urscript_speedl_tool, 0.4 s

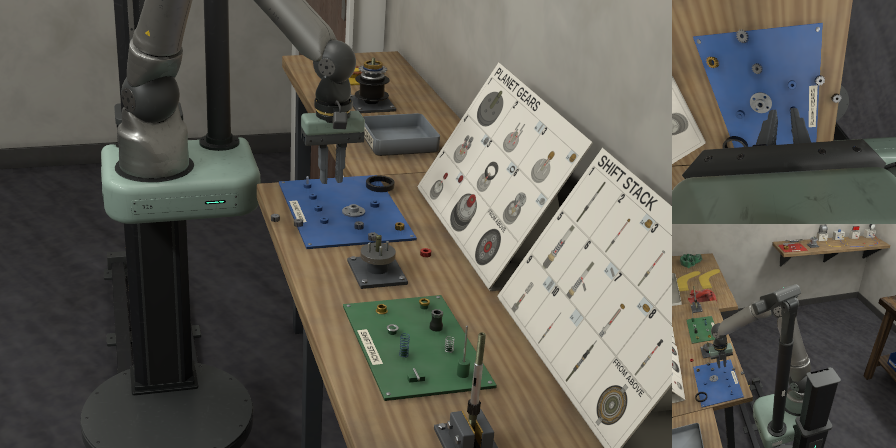R 15 781 1746, 0 100 -1, -97 0 -22, 18. Base. Camera 865, 1 45 89, 100 -3 0

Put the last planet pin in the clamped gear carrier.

speedl(in_tool([-0.256, 0.036, 0.039, 0.00, 0.00, 0.00]), a=5)
rq_move(212)
set_base([0.000, 0.000, 0.000])
